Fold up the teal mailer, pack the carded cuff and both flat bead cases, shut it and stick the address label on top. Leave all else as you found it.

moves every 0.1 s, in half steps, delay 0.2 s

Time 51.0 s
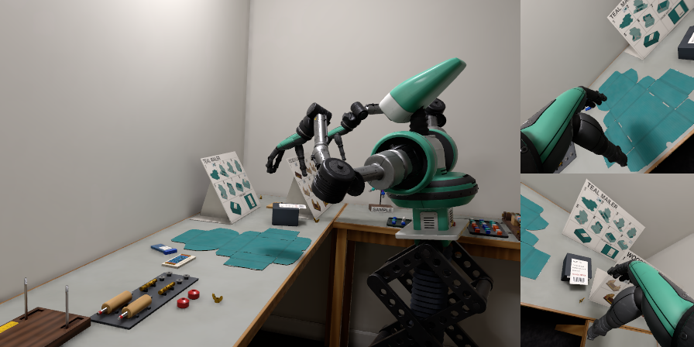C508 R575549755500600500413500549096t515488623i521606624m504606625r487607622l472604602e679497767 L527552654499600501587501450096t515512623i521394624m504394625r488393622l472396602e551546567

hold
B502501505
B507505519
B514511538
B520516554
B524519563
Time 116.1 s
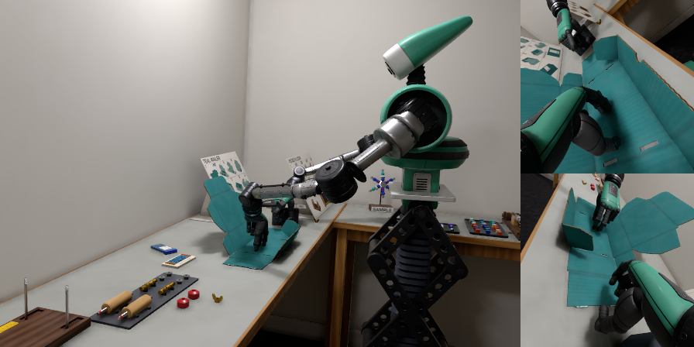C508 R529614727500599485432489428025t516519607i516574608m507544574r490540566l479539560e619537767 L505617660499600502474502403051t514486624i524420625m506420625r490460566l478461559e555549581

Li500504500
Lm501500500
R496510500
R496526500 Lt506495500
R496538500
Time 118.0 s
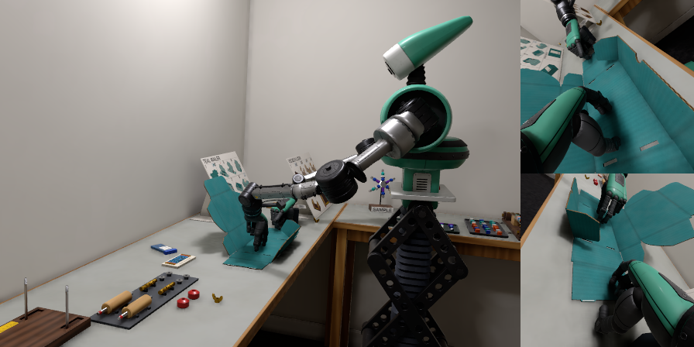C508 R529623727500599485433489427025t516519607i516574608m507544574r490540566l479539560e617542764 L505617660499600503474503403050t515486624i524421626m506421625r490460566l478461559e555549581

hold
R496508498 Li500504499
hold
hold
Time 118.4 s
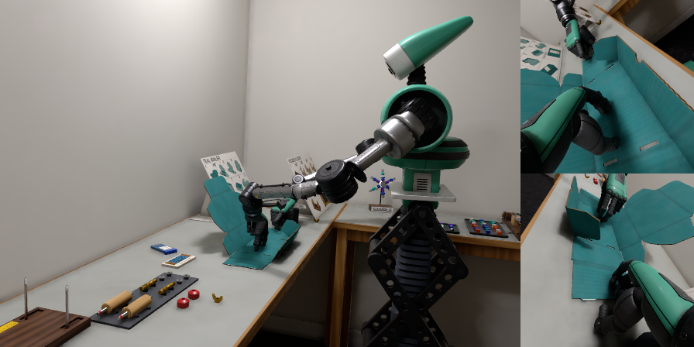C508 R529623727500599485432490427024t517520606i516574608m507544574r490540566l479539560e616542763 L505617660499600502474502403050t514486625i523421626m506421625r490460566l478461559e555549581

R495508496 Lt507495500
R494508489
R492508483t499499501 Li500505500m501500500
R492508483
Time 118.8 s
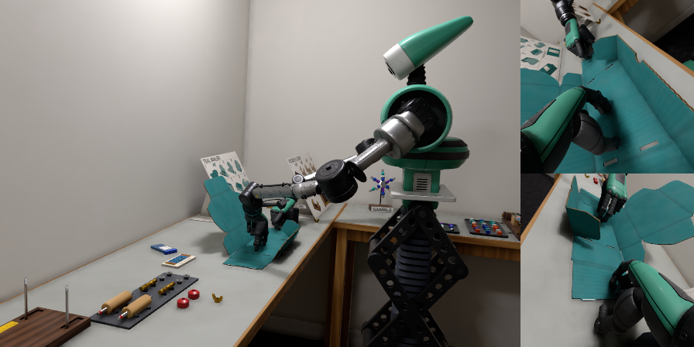C508 R529623727501599486432490427025t517519606i516574608m507544574r490540566l479539560e616542763 L505617660499600501474501403050t514486625i524420625m506421625r490460566l478461559e555549582

R495508487
R497508488
R496508489
R497508492t501500501
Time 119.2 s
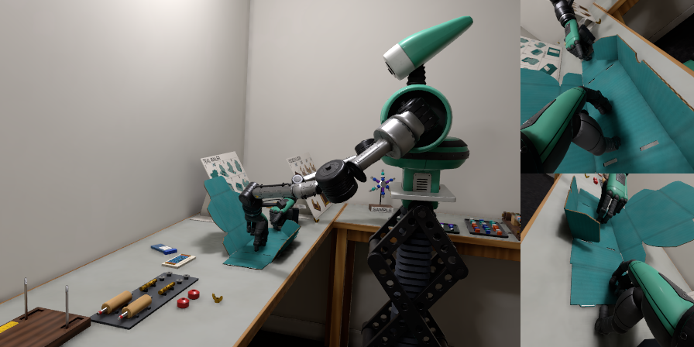C508 R528623725500599486432490427025t516519606i516574608m507544574r490540566l479539560e616543763 L505617660499600502474501403050t514486625i524420625m507421625r490460566l478461559e555549581

R497508492 Lt507494499
R496510489
hold
Rt502502500 Lm499499500
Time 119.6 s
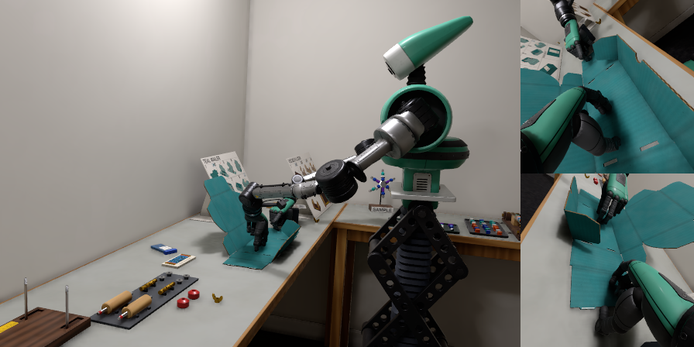C508 R528623724500599486432490427026t515518607i516574608m507544574r490540566l479539560e615543763 L505617660499600502474502403050t514486624i524421625m507421625r490460566l478461559e555549581

R496510489 Lt507493500
Li499505501
Rt503503500 L507538490t507493501
hold
L507540490i500504500
R497504488t503504499
R496494485
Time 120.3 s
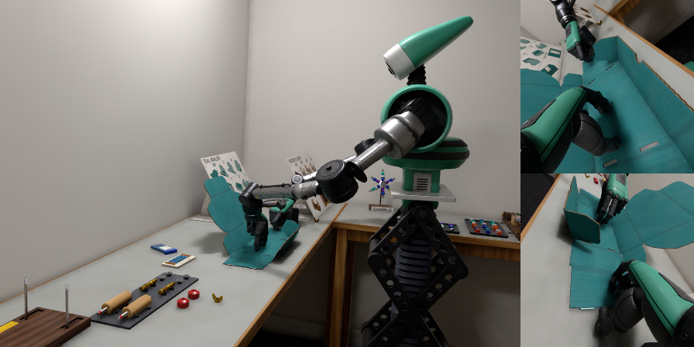C508 R527623724500599486432490427027t516518607i516574608m507544574r490540566l479539560e615543763 L505617660499600503474502403049t515485624i523421626m506420625r490460566l478461559e555549581

R495484482t504505499
R494474480 Li500503500
R493472477t505506498 L508538488
R492474474t506506498
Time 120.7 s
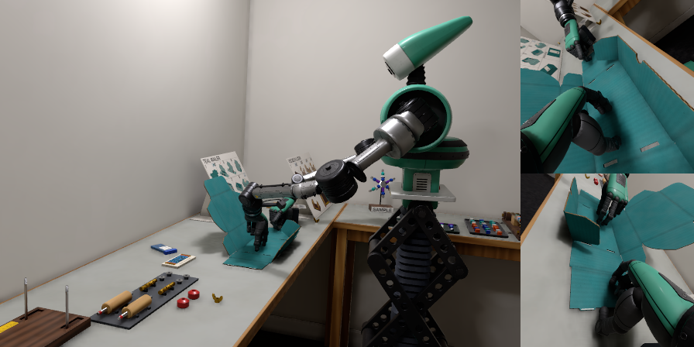C508 R528621724500599486433490427027t515517607i516574608m507544574r490540566l479539560e616541764 L505617661499600502474502403050t516486625i524422626m506420625r490460566l478461559e555549581

R489476471t506507497 Lt505493500i500502500
R491478467t506507497
R490480465t506508497
R489484460 Li500501500
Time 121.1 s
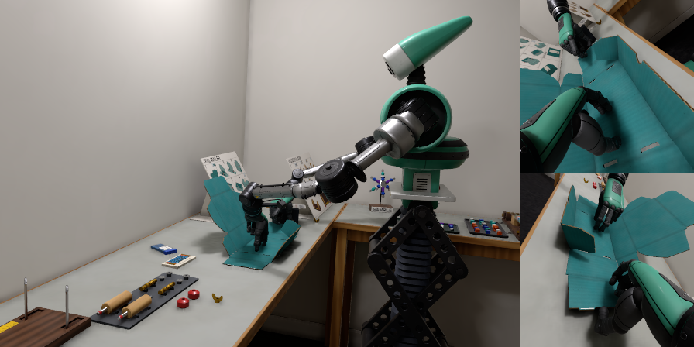C508 R527615722500599486433490427027t517517607i516574608m507544574r490540566l479539560e616539765 L505617661499600502474502403050t516486625i524422625m506420625r490460566l478461559e555549581

R487490459498502499500
R489496460 Lt505493500
R492502470
R496510480t502501501 Li500502500
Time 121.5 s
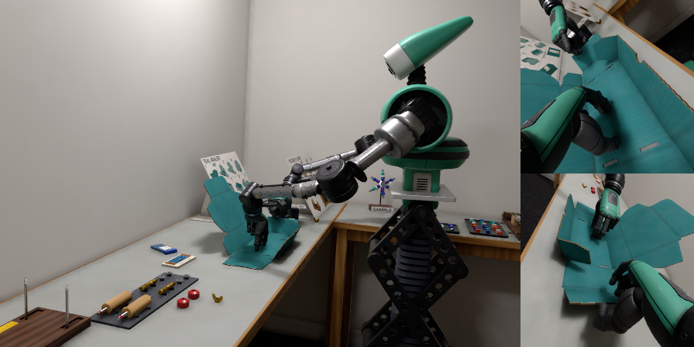C508 R525609717500599485432490427022t520523604i516574608m507544574r490540566l479539560e614538765 L505617660499600502475501403049t515485624i524421625m506420625r490460566l478461559e555549581

Rt501499502
Rt500498503 Lt504495500
Rt499497503
Rt498496504 Lt504496500
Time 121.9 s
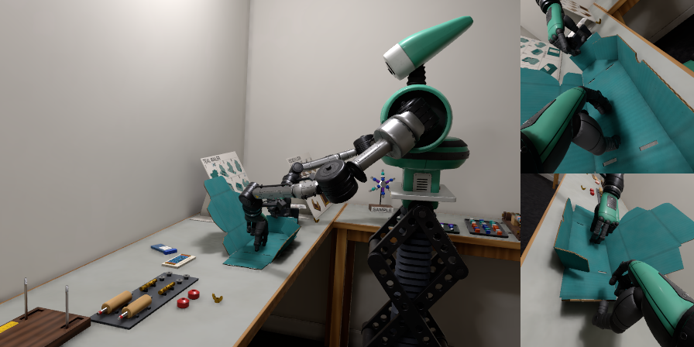C508 R525608715500599485432489427020t521524603i516574608m507544574r490540566l479539560e614538765 L505617660499600502475501403049t515484624i524420625m506420625r490460566l478461559e555549581

Rt498496504
Rt498496504
Rt498496503
Rt498496503
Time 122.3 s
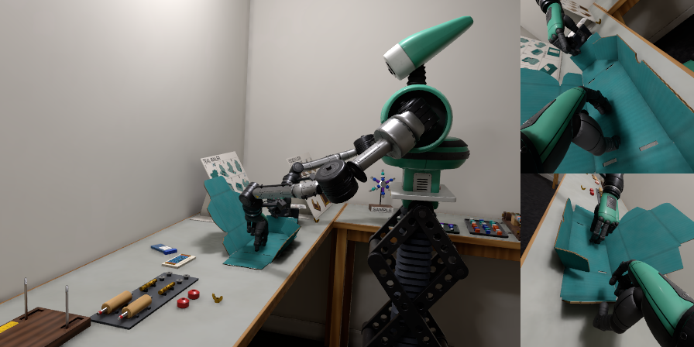C508 R525608715500599485432489427023t519521605i516574608m507544574r490540566l479539560e614538765 L505617660499600502475501403049t515485624i523420625m506420625r490460566l478461559e555549581

R497516492 Lt504496500i501503501m501500500
hold
hold
R502506505t500498502i500503500 Lt504496500
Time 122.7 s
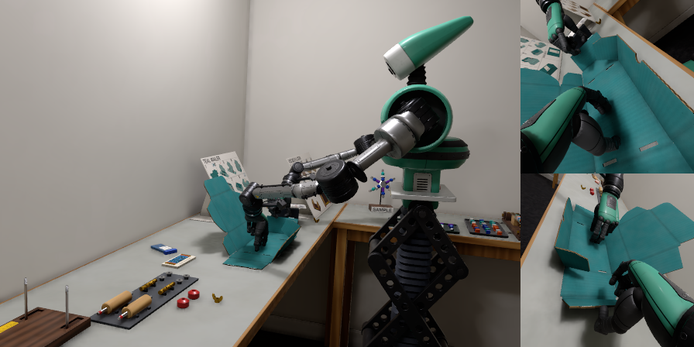C508 R525608715500599486432490427027t516518607i516574608m507544574r490540566l479539560e614538765 L505617660499600502475502403050t515485624i523421625m506420625r490460566l478461559e555549581

R505492518t498491507i499508505
R504466520t497489509i499509507
R503442508501502503500t499495504 L507534490t502495501i500504500m500502500
R501436472503506503500t500500501e510466517 L505522489497498497500t500495501i500506500m500505501
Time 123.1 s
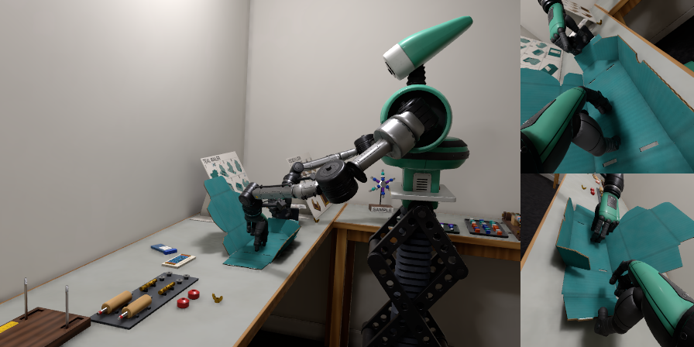C508 R526607717501599485432490427035t515512612i516580611m507544574r490540566l479539560e616536767 L505617660499600503475503403049t516485624i524421626m507420625r490460566l478461559e555549581

R499444438506510505500t501502499 L503506488497494497500
R494448410507514508500 L499490482502488496500t500495500m500505500
R492454396509516509500 L494478473503482497500t501494499i499503499
R482472389511514505500 L492474455506470501500t501483496i499508498m499510497r500500498l501499498
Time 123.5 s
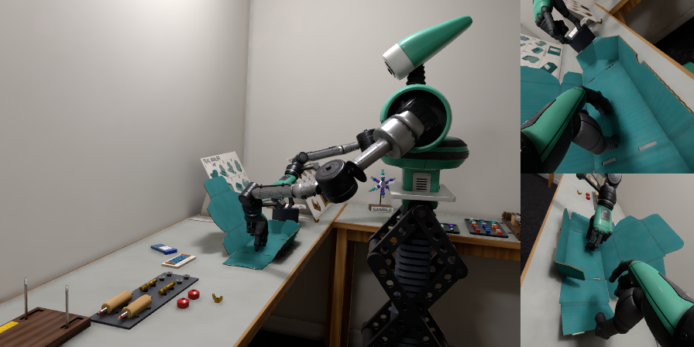C508 R526595710497599488429490430039t515510614i515584615m507544574r490540566l479539560e617531769 L506617659501600501477501403041t515481625i524425626m507424626r490460566l478461559e556549579

R468494391511512500500 L491484437506460501500t501500500i500501500m500501500r500500501l501500500
R459516396512508497500 L489492423509452500500t500505501r500500501
R458530407512506497500 L484492418509448500500m500496501l500500501
R469552432510506498500 L479494420509448500500
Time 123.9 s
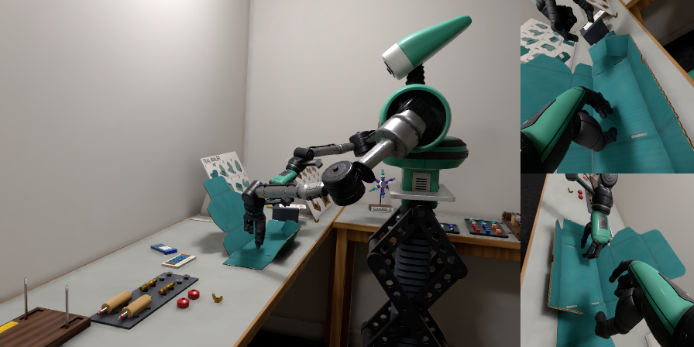C508 R521590688494600496423493436039t515510614i515584615m507544574r490540566l479539560e603538760 L504612649501600506500506400028t516473624i524430625m506430625r490460565l479461559e562548564

R483570460 L472496426510448498500
R495580487 L466500430511448496500
R501578498e501522483 L457502435511448496500e519486467
R501564503 L447506448510450498500
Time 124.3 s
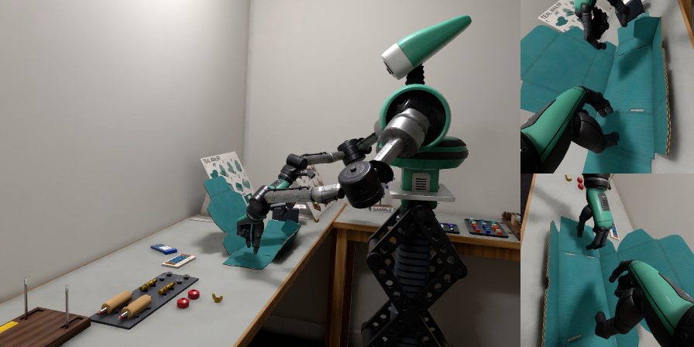C508 R516601676496600502421498439039t515510614i515584615m507544574r490540566l479539560e596545750 L498611633499599513537512408036t515479624i524428625m506428625r490460566l479461559e570545552

R499550502 L437514465507452499500
R500538500 L429524492504456500500
R502532501 L425528515502464501500
R502520501 L438524525499476502500
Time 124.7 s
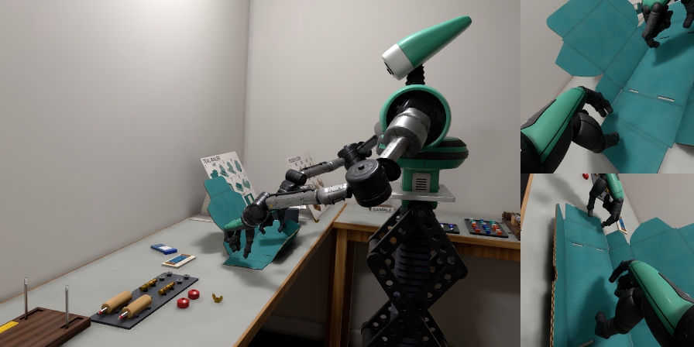C508 R516614676495600502421497439039t515510614i515584615m507544574r490540566l479539560e597548747 L486613624496598518567516428036t515479624i524428625m506428625r490460566l479461559e569546553

L458518521497484501500
L482516512497492501500
R498502499 L494516504
Lt499495500
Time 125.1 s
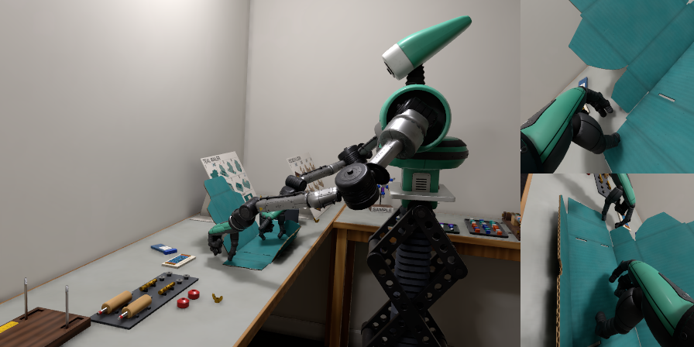C508 R516617676495600502421497439039t515510614i515584615m507544574r490540566l479539560e597549747 L475616628493598518579516440039t516482625i524428625m506428625r490460566l479461559e565549561

hold
Lt498493499
R497508501
R497516501 Lt497492499
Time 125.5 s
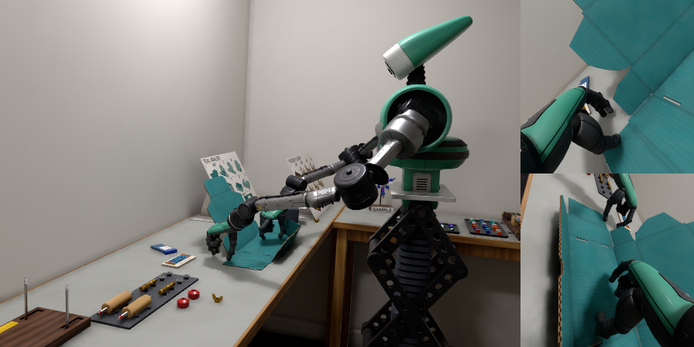C508 R516617676495600502421497439039t515510614i515584615m507544574r490540566l479539560e597549747 L475616628493598517579516441040t516483625i524428625m506428625r490460566l479461559e565549561

R497522501 Lt498494500
R498520499
Lt497494500
hold
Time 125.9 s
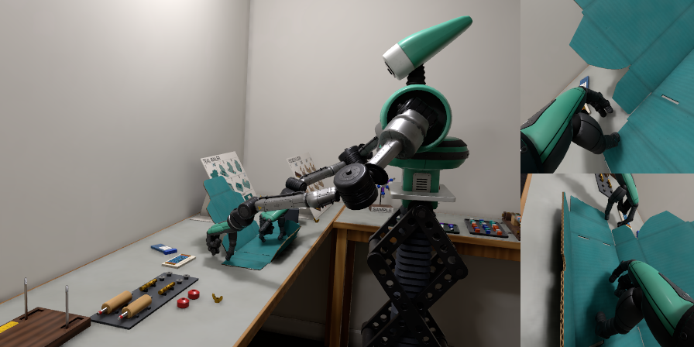C508 R516620676495600502421497439039t515510614i515584615m507544574r490540566l479539560e597550745 L475616628493598517579516441037t516480624i524428625m506428625r490460566l479461559e565549561

R497504501t501501500
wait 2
R497510501
R497514501 Lt498496499
R498516499
hold
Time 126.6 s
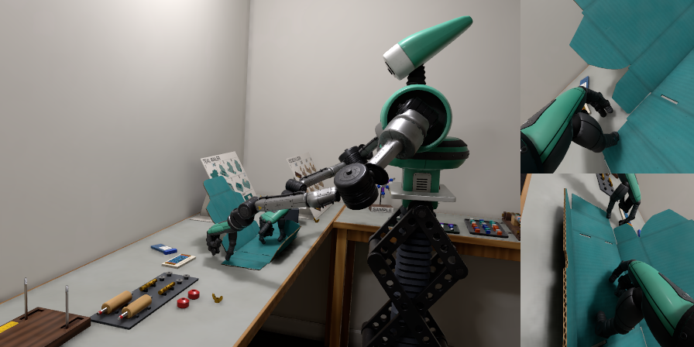C508 R516621676495600502421497439038t515511613i515584615m507544574r490540566l479539560e597550745 L475616628493598517579516441035t515478625i524428625m506428625r490460566l479461559e565549561

R496516498
R496518500t501500501
hold
Rt501500502 Lt498498500
hold
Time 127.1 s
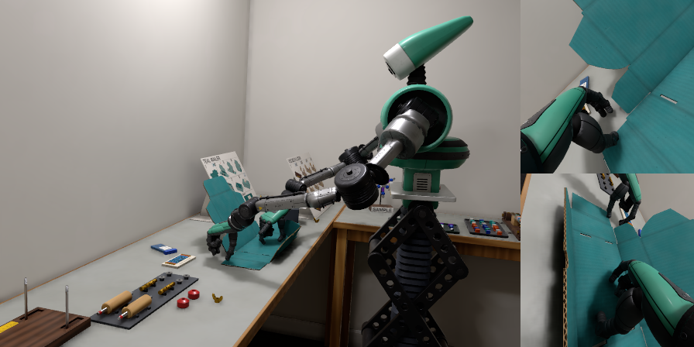C508 R516621676495600502421498439039t515510613i515583615m507544574r490540566l479539560e597550745 L475616628493598517579516441035t515477624i524428625m506428625r490460566l479461559e565549561

Ri499500500 Lt499498500
R499518502500500500500
R499520502501500498500 Lt499498500
R499520502502500496500t501501502
R499522502502500496500i501500501 Lt499499500
R499522502502500496500i501500501
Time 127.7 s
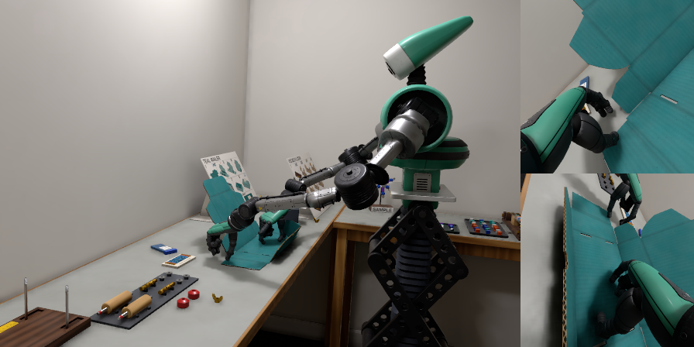C508 R516621676496600504421499439039t515509614i514583614m507544574r490540566l479539560e596550744 L475616628493598517579516441035t515478624i524428625m506428625r490460566l479461559e565549561

R499522502502500496500t501502501
Rt501503501
hold
Lt499499500
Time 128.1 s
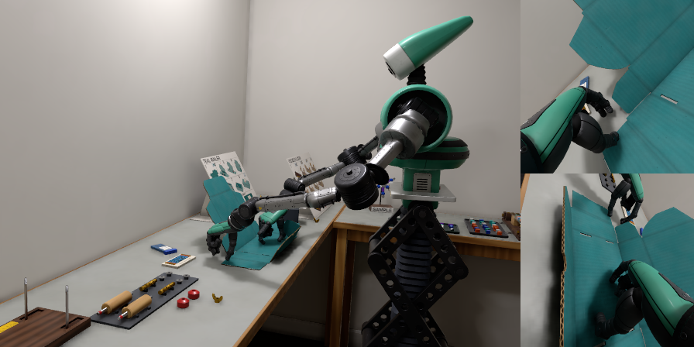C508 R516621676498600505421501439040t515509614i515582614m507544574r490540566l479539560e595550744 L475616628493598517579516441035t515478624i524428625m506428625r490460566l479461559e565549561

Rt501504501i501502502
Lt499500500
L498514504
Rt501505500 L496510514
L498504525499504502500
Rt501506500i501503502 L512504536
R503522503 L528504536501504503500
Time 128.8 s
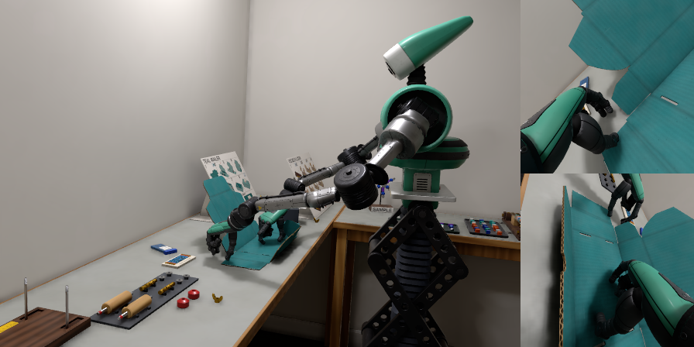C508 R516621676498600504421501439039t515509614i515582614m507544574r490540566l479539560e595550744 L475616630493598517578516440036t513479624i524428625m506428625r490460566l479461559e564549562

L544500520
R503520503i500504503 L552496501502506501500t502501501
Ri500504503 L554488496502512501500
Ri500505503 L552484501502520501500t501501500
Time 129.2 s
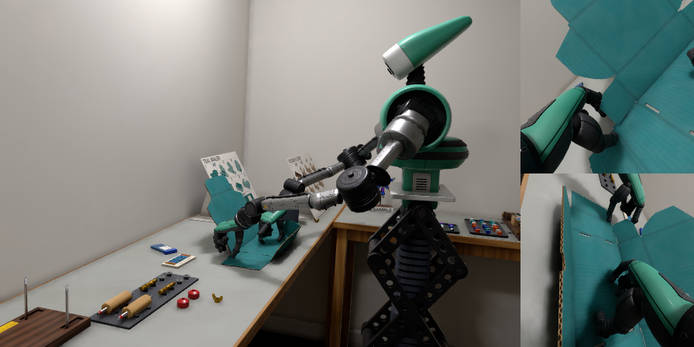C508 R515621676497600504421500439037t515511614i516582614m507544574r490540566l479539560e595550744 L482615633491598518577518439035t514478624i524427625m506428625r490460566l479461559e568550558

Rt500502500 L543480517501528503500
L534478533498534504500
Rt500501500i500507502 L521478547496536505500
L511482553493534506500
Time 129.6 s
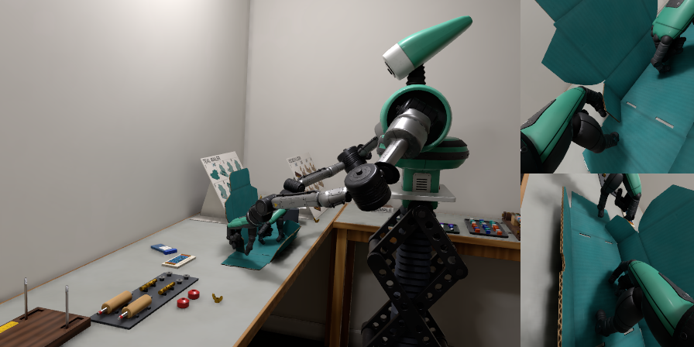C508 R515621676497600504421500439035t515513614i516581615m507544574r490540566l479539560e596550744 L492611636492598519564520426036t515479624i523428625m506428625r490460566l479461559e570547553

Rt500499500i499508502 L499488556493530506500e467498534
L491498555490526507500
L484506550490520507500
Rt500498500i499509502 L486510537494514504500
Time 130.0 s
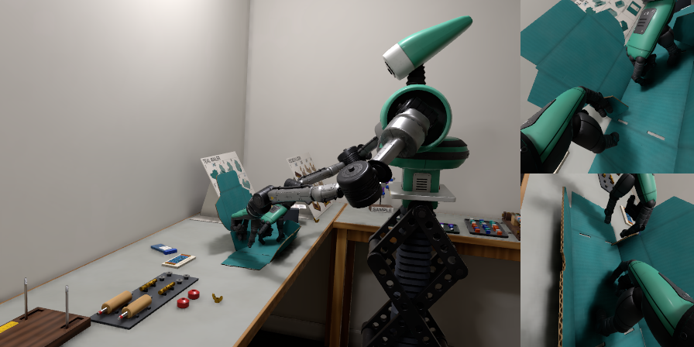C508 R515621676497600503421500439035t515513614i515582615m507544574r490540566l479539560e596550744 L493608647491598516546518413036t515479624i524428625m506429625r490460566l479461559e564546559

Rt500497501 L496502500500500500500
R503520503 L508494462507486494500
Rt500497501i500510503 L507500431510472491500
Rt500496501 L496510420511466490500
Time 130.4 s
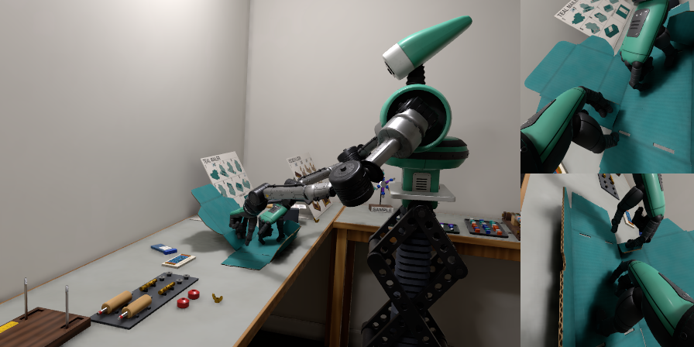C508 R515621676497600503421499439035t515513614i515582615m507544574r490540566l479539560e596550744 L493608648491598515544518412036t515479624i524428625m506428625r490460566l479461559e564547560

L476510421508470493500
Rt500496500i499511502 L462502433501482498500
L459490460490508507500
L466480487482532516500
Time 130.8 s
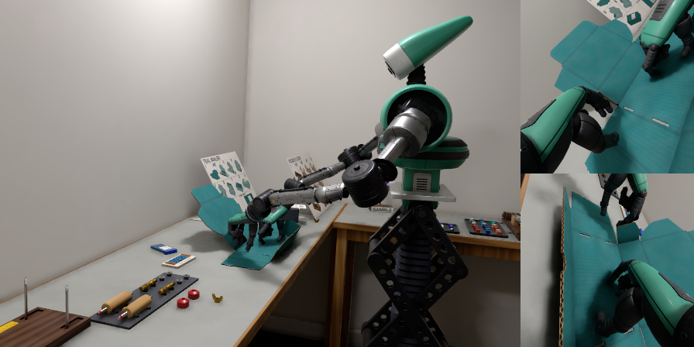C508 R516621676497600503421500439037t515511614i515582615m507544574r490540566l479539560e596550744 L489609633492598519561520423036t515479624i524428625m506428625r490460566l479461559e569545552

L473474506480546520500
Rt500498500i499512502 L477474512478548521500
L482472525478546519500
Rt500499500 L491474540482540516500
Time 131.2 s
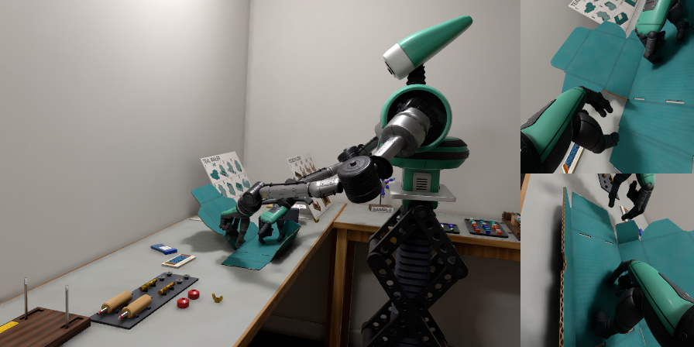C508 R516621676497600503421499439038t515510614i515582615m507544574r490540566l479539560e596550744 L484604632483598509536515408036t515479624i524428625m506428625r490460566l479461559e564543555

L499478556486530511500
Ri500512502 L505480563489522506500
Ri500513502 L506484560492516503500
Rt501500500 L503488547494512504500
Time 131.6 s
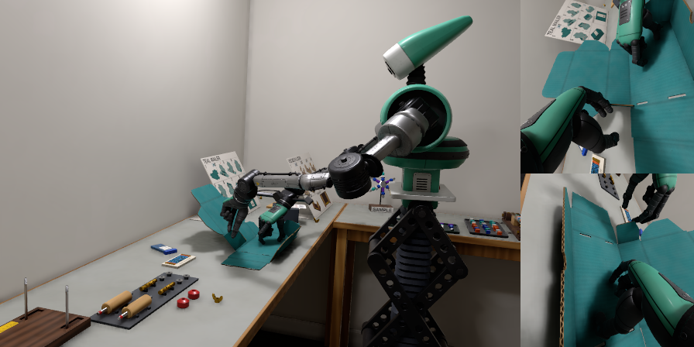C508 R516621676497600503421499439039t515509614i515582615m507544574r490540566l479539560e596550744 L484599642475597503512506401036t515479624i524428625m506428625r490460566l479461559e558542562

Rt500500499 L501496527
L500500511498502499500
Rt500500501
hold
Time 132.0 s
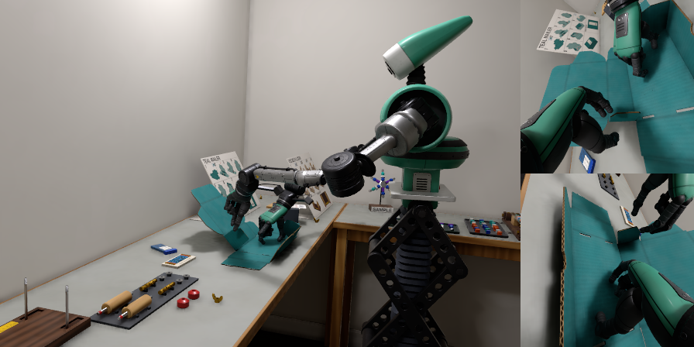C508 R516621676496600503421499439039t515510613i515583615m507544574r490540566l479539560e596550744 L485597648474596501507503400036t515479624i524428625m506428625r490460566l479461559e556542565

Rt500501501
Ri499513501
L494504499
L492504499
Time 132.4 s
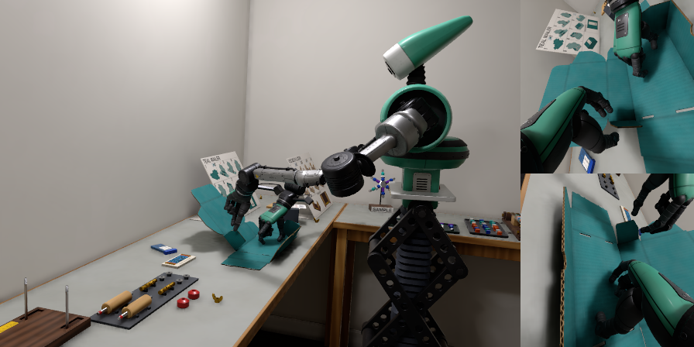C508 R516621676497600503421499439039t515510614i515583615m507544574r490540566l479539560e596550744 L485597648474597501507503400036t515479624i524428625m506428625r490460566l479461559e556542565

Ri499512502
hold
Ri499511502
Ri499510502
L494506499501502494500
Rt501500500 L490510498497506481500
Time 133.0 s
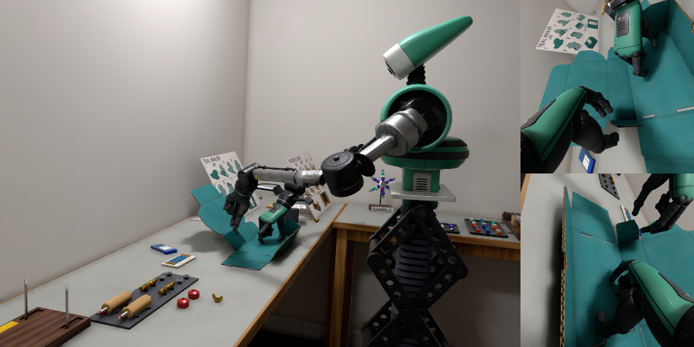C508 R516621676497600504421500439039t515510614i515585615m507544574r490540566l479539560e596550744 L484597648474597501507503400036t515479624i524428625m506428625r490460566l479461559e556542566

L485512495497510468500
Ri499509502 L483514494496514459500
Ri499509503 L486518496497514457500t500495500i500505500m500504500
L498524495497512462500
